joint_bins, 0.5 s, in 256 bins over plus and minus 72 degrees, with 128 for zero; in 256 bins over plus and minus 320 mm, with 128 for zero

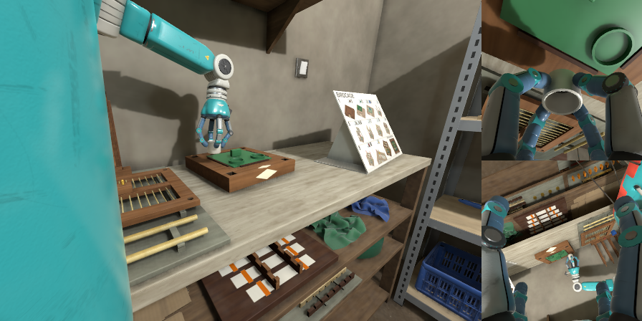R joints 78 80 -46 112 137 -81 -61, 368 -203 295, -15 62 -77, -39 68 62, 126, tips 0 -73 123, 72 0 123, 0 72 123, -72 0 123. L joints 97 96 -114 81 -62 81 -16, 387 582 106, -16 -11 -98, 97 -20 -14, 35, tips 0 24 123, 24 0 122, 0 -24 122, -24 0 122. Torso joints 377. Base. Head 55 16. Camera 131 77 215, 55 79 -28, 82 -57 0

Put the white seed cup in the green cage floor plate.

128 128 128 128 128 128 128 255 128 128 128 128 128 128 128 128 128 128 128 128 123 110 131 115 135 124 146 39 128 128 128 128 128 128 128 128 128 128 128 128 128 128 128 128 128 128
